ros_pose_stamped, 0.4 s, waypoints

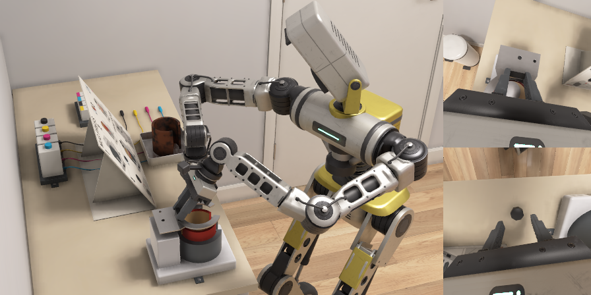R 372 -265 66, 0 0 -100, 27 96 0, 56. L 541 -135 176, 51 -25 -82, -44 -90 0, 29. Base. Camera 1419 961 1355, -56 -60 -57, -73 68 1
right_pose: {position: {x: 0.3724, y: -0.2649, z: 0.0657}, orientation: {x: 0.135, y: 0.991, z: 0.001, w: 0.000}}
right_gripper: {position: 0.0557}
left_pose: {position: {x: 0.5414, y: -0.1351, z: 0.1763}, orientation: {x: 0.930, y: -0.215, z: 0.292, w: 0.068}}
left_gripper: {position: 0.0292}
base: {forward: 0.0000, left: 0.0000, turn_left: 0.000}

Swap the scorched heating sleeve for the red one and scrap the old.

right_pose: {position: {x: 0.3719, y: -0.2655, z: 0.0456}, orientation: {x: 0.135, y: 0.991, z: 0.001, w: 0.000}}
left_pose: {position: {x: 0.5407, y: -0.1344, z: 0.1709}, orientation: {x: 0.930, y: -0.212, z: 0.294, w: 0.063}}
left_gripper: {position: 0.0000}
base: {forward: 0.0000, left: 0.0001, turn_left: 0.000}
